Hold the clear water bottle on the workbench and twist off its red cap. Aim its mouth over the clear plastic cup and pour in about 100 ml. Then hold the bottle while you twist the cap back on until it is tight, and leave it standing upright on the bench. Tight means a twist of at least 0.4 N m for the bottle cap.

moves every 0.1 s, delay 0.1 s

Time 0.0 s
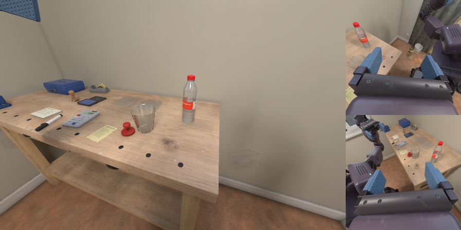C530 R541474264426529560563500578094e630526253 L450488293595529511512498401094e367552299

hold
Le504501504
L500500500e510503510
Le514504515
Le516504516
L500501501e517504516
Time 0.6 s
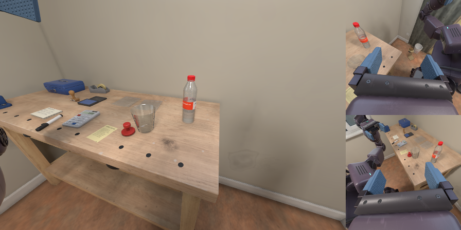C530 R541474264426529560563500578094e630526253 L450488293595529511512498401094e371553303

Le517503516
R500500500 L500500500500500500462e517502515
R500502504 L503501505502500502500e511499510
R499504507 L507502510504500504500e504495504
R498508513500501500500 L514503520507500508500e500490502
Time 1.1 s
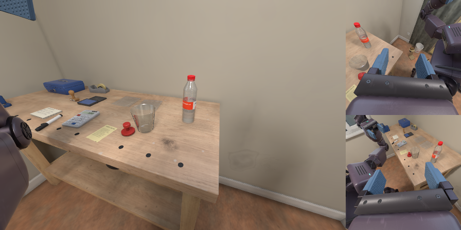C530 R541474266426529560563500578094e630527253 L452488295594531512512502401056e380553311

R498511521 L520505530511499512500e498483502
R498515528501501501500 L526507537514499515500e497476502
R497518534501502501500 L529507542516499517500e497471503
R497520537 L530507545517499517500
R497520537501502501500 L529506545517499517500
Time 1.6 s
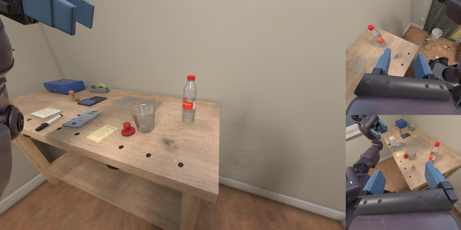C530 R539483282427528562565500576094e628537257 L465492315582551523508530405056e379540313

R496520537501502501500 L529506545517499518500e508464508
R497521538501502501500 L530506545517499518500e518470514
R497521539500502501500 L530507546517499517500e527478519
R497520537501502501500 L529506546517499517500e533484522
R496520537501502500500 L529506546517499518500
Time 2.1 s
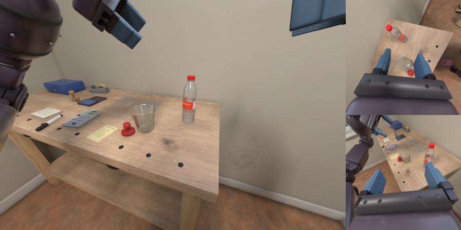C530 R537493302429526565568500574094e624550260 L481495339562565543494559419056e390525321

R497521538501502501500 L530506546517499518500
R496520537501502501500 L529505544516500517500
R496520537500503500500 L528505542514501517500
R497520538500502501500 L527508538509503517500
R497521537501502501500 L525511532502505517500
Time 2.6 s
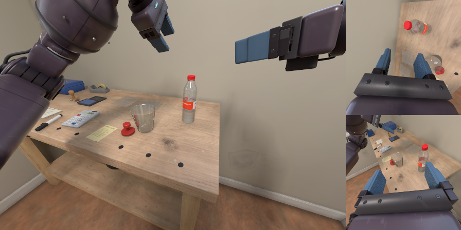C530 R536503321431525568570500571094e619557263 L495498360542568560474572436056e406521328

R497521537501502501500 L522513524493508516500
R496520537501502501500 L520513518486511515500e533488507
R496520537501502501500 L518514515482512515500e531480503
R497520537501502500500 L517515514481512516500e531475501
R497519536501502500500 L517514513481512516500e535474499
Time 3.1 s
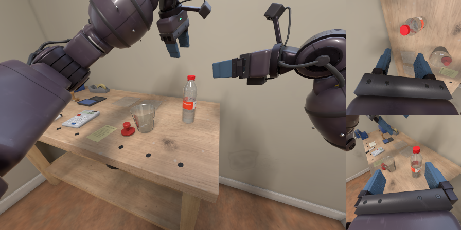C530 R534515344433522571573500569094e610565268 L507506372524591534440541431056e427512333

R497520536500502501500 L517515514481511515500e541476498
R497517531500502501500 L516512513483510514500e542477495
R497513524 L513510510486509512500e541479494
R499508517501501500500 L509507507490506509500e533486494
R499505511 L505504505493504505500e523492496
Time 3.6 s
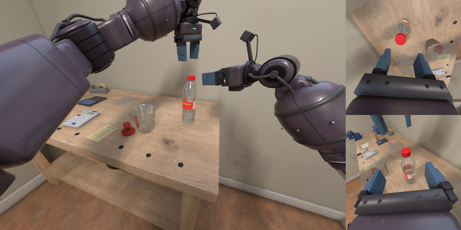C530 R532523358435521573574500567094e604568271 L514512379504600504424506436056e445502331

R499503505 L502502503497502502500
hold
hold
L500500499500500500500
R500501500
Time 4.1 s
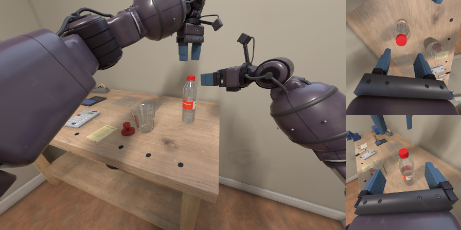C530 R532524360435521573575500567094e603568272 L515512379500600500422500437056e452499330

R499505502501501501500 L501502501500502500500
R497509503502501502500 L501501500500504500500e500496499
R494517506503500503500 L501502499500508500500e499493498
R492525509505499504500 L502502499501511500500
R490534512506500506500 L503504500501514499500e499494498
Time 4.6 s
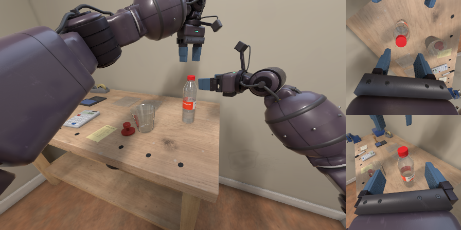C530 R530531363434515574575500566094e601575270 L516513379500600500416500446056e452498329

R489538514506500507500 L503506501500517499500e499496499
R487535515506500506500 L502505500500518500500
R485531516506500504500 L502505499500518500500
R484526518504500503500 L503505499500518499500
R483522518502500502500 L502505499500518499500
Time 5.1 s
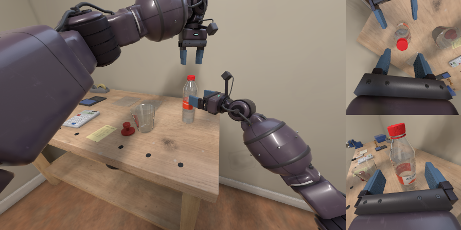C530 R523548371434501575575500566094e593586268 L517516379500600500403500474056e451497329

R483516518 L502506500501517500500
R485512517 L502506500501517500500
R488507513 L502506500500518500500
R492504510500500500495 L501506500500518500500
R495502506 L501506500500518499500
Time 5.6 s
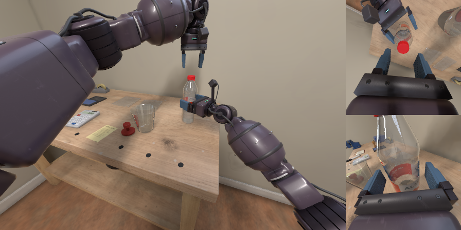C530 R515555380433499575575500567094e583585273 L518519379499600500401499511056e451500330

R497501503 L500507500500517499500
R498500501500500500495 L500507500500517500500
L500506500500518500500
R500500500500500500495 L500506500500518499500
L499506500501517499500
